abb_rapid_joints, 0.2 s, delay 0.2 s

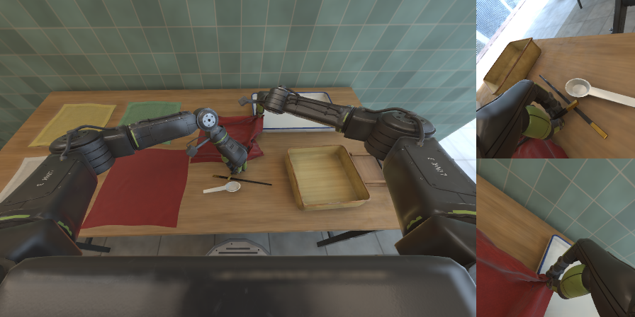R joints 73 24 -91 75 33 -51 72, 659 -91 66, 19 6 -98, 98 1 19, 0, tips 13 34 125, 23 46 124, 8 48 125, -10 43 56, -22 42 51. L joints 65 26 -87 84 103 -64 -71, 410 14 15, 1 0 -100, 49 87 1, 3, tips 15 -37 124, 23 -55 125, 6 -55 125, -10 -40 62, -21 -40 56. Torso joints 449. Base. Head 0 57. Camera 94 0 584, 54 0 -84, 0 -100 0
T_ROB_R: MoveAbsJ [73.4,24.3,-91.0,74.7,32.7,-51.2,72.2], vmax, fine, tool0;
T_ROB_R: g_MoveTo 0.0;
T_ROB_R: Set_thumb [13.5,34.0,125.0];
T_ROB_R: Set_index [22.5,45.9,124.2];
T_ROB_R: Set_middle [7.8,47.6,125.4];
T_ROB_R: Set_ring [-9.9,42.7,55.7];
T_ROB_R: Set_little [-21.9,41.6,50.8];
T_ROB_L: MoveAbsJ [65.5,25.5,-86.5,84.5,103.0,-64.2,-70.6], vmax, fine, tool0;
T_ROB_L: g_MoveTo 2.5;
T_ROB_L: Set_thumb [15.1,-37.4,124.0];
T_ROB_L: Set_index [23.2,-54.8,125.5];
T_ROB_L: Set_middle [5.9,-55.0,125.1];
T_ROB_L: Set_ring [-9.7,-40.1,62.4];
T_ROB_L: Set_little [-20.9,-39.8,55.7];
Set_torso [449.2];
Set_base [0.0,0.0,0.0];
Set_head [-0.1,57.2];

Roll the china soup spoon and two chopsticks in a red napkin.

T_ROB_R: g_MoveTo 0.3;
T_ROB_R: Set_thumb [16.8,55.7,117.3];
T_ROB_R: Set_index [20.4,39.0,121.0];
T_ROB_R: Set_middle [4.8,38.2,120.0];
T_ROB_R: Set_ring [-10.2,42.6,55.7];
T_ROB_R: Set_little [-21.5,41.7,50.8];
T_ROB_L: g_MoveTo 0.0;
T_ROB_L: Set_thumb [16.6,-47.8,120.5];
T_ROB_L: Set_index [22.2,-48.9,123.5];
T_ROB_L: Set_middle [5.6,-49.6,122.7];
T_ROB_L: Set_ring [-9.7,-41.1,57.6];
T_ROB_L: Set_little [-21.0,-40.1,52.4];
Set_base [0.1,-0.1,0.0];
